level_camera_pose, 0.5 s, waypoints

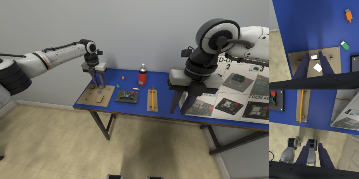R 168 321 203, -1 100 -8, 99 0 -13, 30. L -230 436 473, 0 100 0, 99 0 -12, 34. Base. Head 2 45. Camera 1252, 0 71 71, 100 0 0
R542580301499600492599500487030 L442609368500600500599500488034 B500500500 E500500

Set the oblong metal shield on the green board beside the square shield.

L442609368500600500599500487031
